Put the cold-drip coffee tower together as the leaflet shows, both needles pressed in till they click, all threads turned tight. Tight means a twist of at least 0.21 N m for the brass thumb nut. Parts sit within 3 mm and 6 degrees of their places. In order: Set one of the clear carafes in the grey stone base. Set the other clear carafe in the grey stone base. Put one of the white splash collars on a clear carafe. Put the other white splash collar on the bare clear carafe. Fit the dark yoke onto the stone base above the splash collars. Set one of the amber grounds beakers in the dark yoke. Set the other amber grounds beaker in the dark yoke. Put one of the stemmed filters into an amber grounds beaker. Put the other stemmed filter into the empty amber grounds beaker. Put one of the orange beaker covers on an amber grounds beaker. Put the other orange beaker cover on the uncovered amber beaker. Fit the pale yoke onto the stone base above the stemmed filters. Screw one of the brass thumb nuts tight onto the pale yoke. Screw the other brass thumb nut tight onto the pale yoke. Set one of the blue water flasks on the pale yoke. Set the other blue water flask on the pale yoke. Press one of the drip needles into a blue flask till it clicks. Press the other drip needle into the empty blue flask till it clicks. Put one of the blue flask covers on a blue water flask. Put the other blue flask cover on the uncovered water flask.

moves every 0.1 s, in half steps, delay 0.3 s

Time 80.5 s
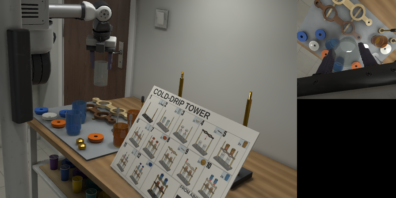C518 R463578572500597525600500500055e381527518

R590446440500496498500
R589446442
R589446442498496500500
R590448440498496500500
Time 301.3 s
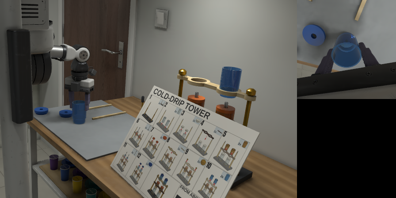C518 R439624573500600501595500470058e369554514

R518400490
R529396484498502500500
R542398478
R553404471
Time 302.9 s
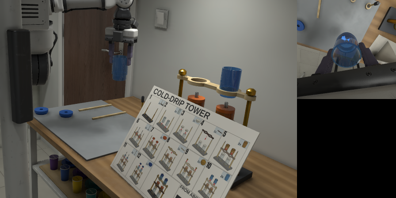C518 R482567549500600500595500469058e395522524

R590450452
R590450452
R590450452
R590452452
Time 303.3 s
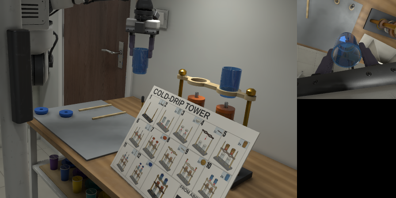C518 R501557539500600500595500469058e412515527

R590452452
R592454451
R592462451500500500500
R590474454
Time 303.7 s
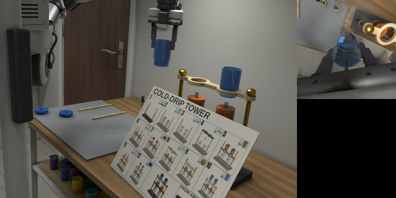C518 R520546529500600500595500469058e431509525

R574494462
R557514470
R541540480
R528558486
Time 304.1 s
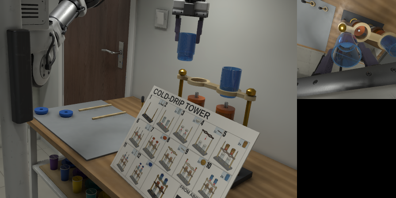C518 R538539519499600500595501470058e451506520

R515558492
R507544497
R502522500
hold
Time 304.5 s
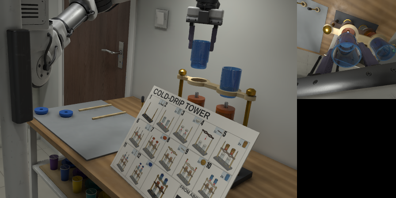C518 R548545514500600501595500470058e460509518

hold
hold
R500506500
R500512502
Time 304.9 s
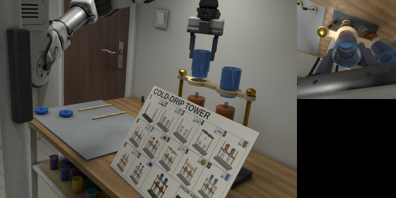C518 R549551513500600500595500469058e460511520

R500516502
R500516502
R500514500
R500512500
R500508500
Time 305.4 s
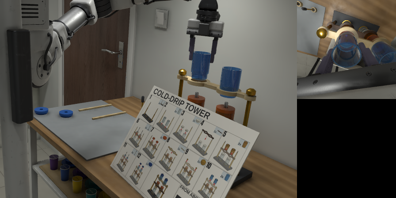C518 R549553514500600500595500469058e459512520

hold
hold
hold
R500504500
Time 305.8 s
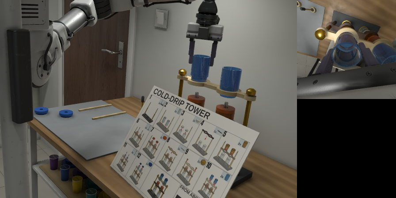C518 R549556514500600501595500469058e459513521

R500510500
R500514500
R500514500
R500514500
R500512500500500500517
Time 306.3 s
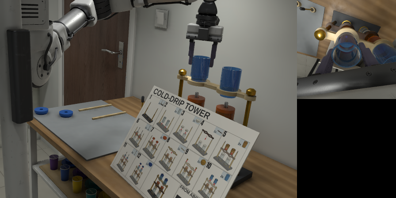C518 R549557514500600500595500469058e459514521

R500508500
hold
hold
hold
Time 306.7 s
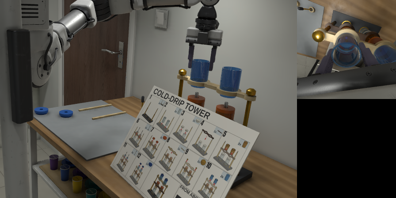C518 R549560514500600500595500469058e459515522

hold
R500496500
R500484500
R500468500
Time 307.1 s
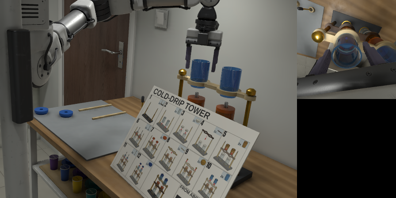C518 R549560514500600500595500469075e459515522

R500454500500502500500e502474486
R497448504502504500500
R488458516502506498500
R477472533504508499500
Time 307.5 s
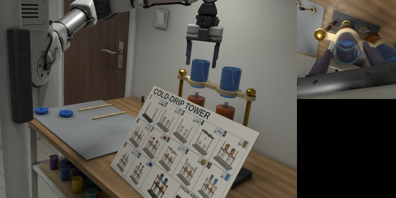C518 R549556514500600500595500469075e459514521

R459486557504510499500
R447494573506512499460
R437504586507514497460
R437512588507518497460
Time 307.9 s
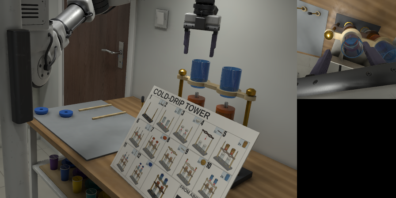C518 R546548518501600503594500465075e457510520

R437524588508520497500
R441536584511524496500
R446554577511526494471
R454568568511528494500
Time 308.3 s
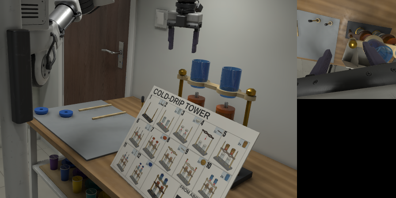C518 R533549536503600507589500454068e444511525

R462584555509526493500
R471594544509524493500
R479602533507520493500
R486602524507516495500
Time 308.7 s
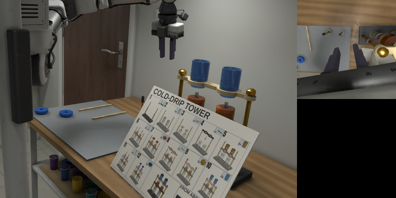C518 R523561551510599513579500438032e430518529

R492600515505512495500
R495590507503510496500
R497568504502506498500
R500544502
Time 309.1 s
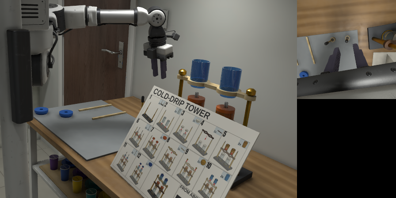C518 R519582558516597516570500428032e420530533

R500522500
hold
hold
hold
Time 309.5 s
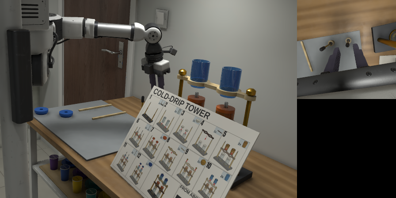C518 R518595558518597516567500426032e418537534

R502514500
R502530502
R502546502498502498500
R502552502
R500552500500500500500
